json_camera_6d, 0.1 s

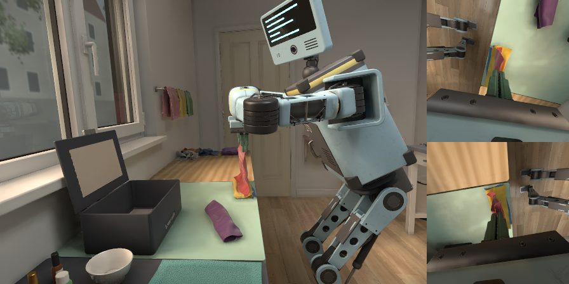R 135 -8 1255, 5 100 5, 100 -5 -5, 2. L 129 29 1052, 6 97 22, -100 5 6, 2. Base. Camera 389, -5 -99 -14
{"right": {"position": [0.135, -0.008, 1.255], "rotation": [0.045, -0.055, 0.997, 0.998, -0.050, -0.048], "gripper": 0.002}, "left": {"position": [0.129, 0.029, 1.052], "rotation": [-0.044, 0.226, -0.973, -0.997, 0.052, 0.057], "gripper": 0.002}, "base": [0.000, 0.000, 0.000]}

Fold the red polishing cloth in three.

{"right": {"position": [0.146, 0.003, 1.257], "rotation": [0.044, -0.056, 0.997, 0.998, -0.051, -0.047], "gripper": 0.000}, "left": {"position": [0.140, 0.040, 1.053], "rotation": [-0.044, 0.226, -0.973, -0.997, 0.052, 0.057], "gripper": 0.000}, "base": [0.000, 0.000, 0.000]}
